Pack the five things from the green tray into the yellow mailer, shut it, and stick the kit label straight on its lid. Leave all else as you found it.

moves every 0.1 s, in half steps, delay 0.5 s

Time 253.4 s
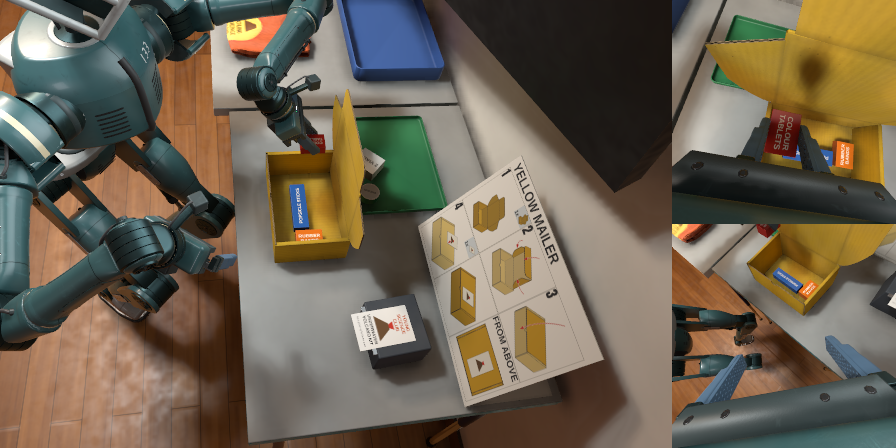C558 R468707366527582550588500452110e395709326 L516728438557582507512501401039e509679503

L531510464
L524504483
hold
L500500500
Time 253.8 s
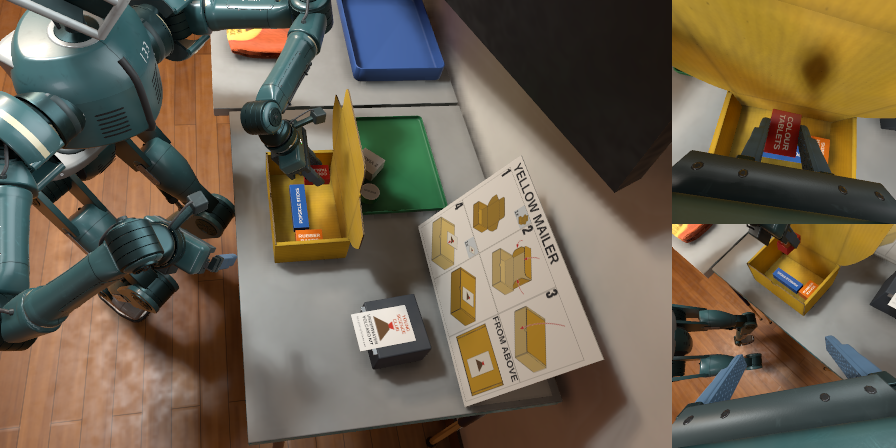C558 R468707366527582550588500452110e395709326 L519732422557582506511500401039e508680489

hold
L500506500
L498534504502498501500
L497566505502496501500
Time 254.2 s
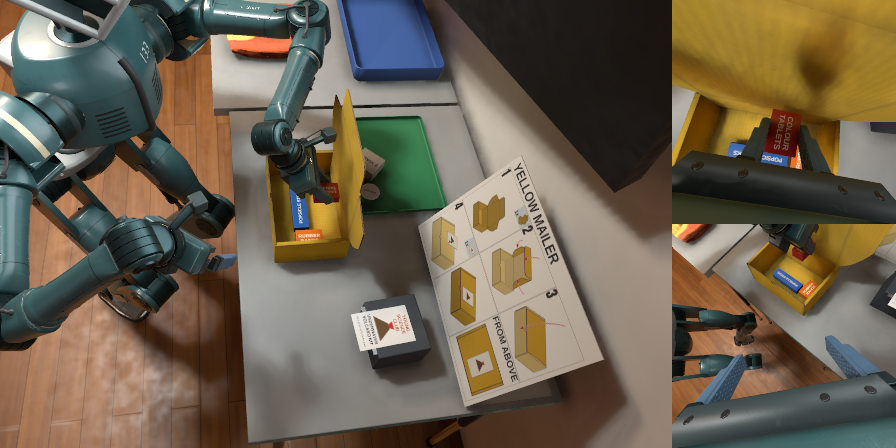C558 R468707366527582550588500452110e395709326 L524734415557582506511500401039e508682486

L497580505
L498576504500498500500
L499564502
L500552500
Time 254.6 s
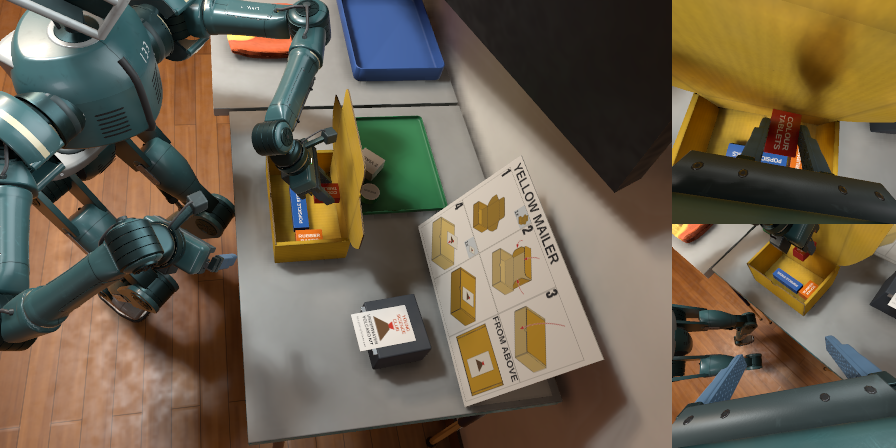C558 R468707366527582550588500452110e395709326 L524735415557582506511500401039e508683486

L500536500
L500524500
L500514500
L500508500500500500510
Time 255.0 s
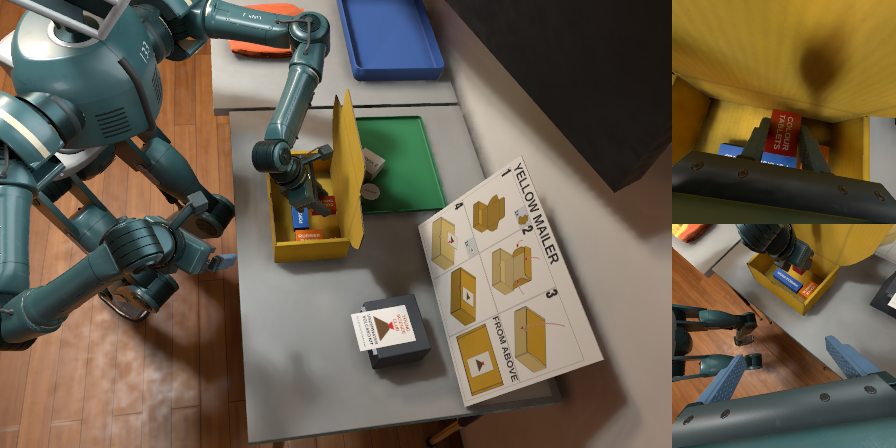C558 R468707366527582550588500452110e395709326 L523751416557582508513500401039e509692484

L500504500500500500508
hold
hold
hold
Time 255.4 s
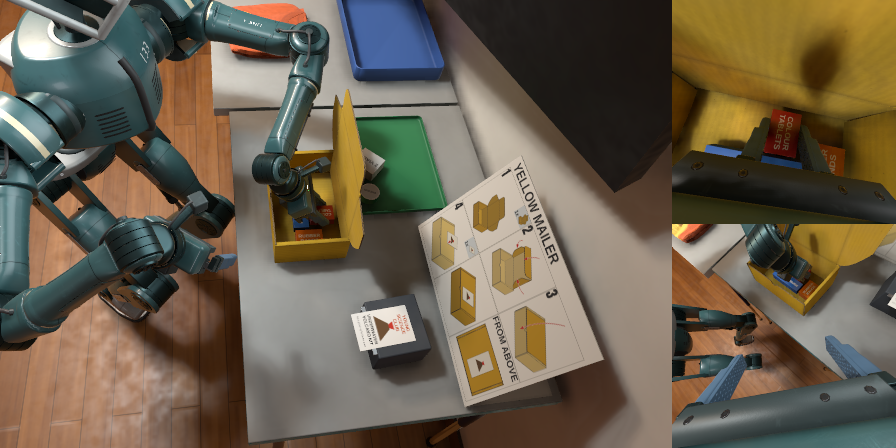C558 R468707366527582550588500452110e395709326 L523758416557582508513500401039e509695484

hold
L500456500e500468504
L500414500
L499396502
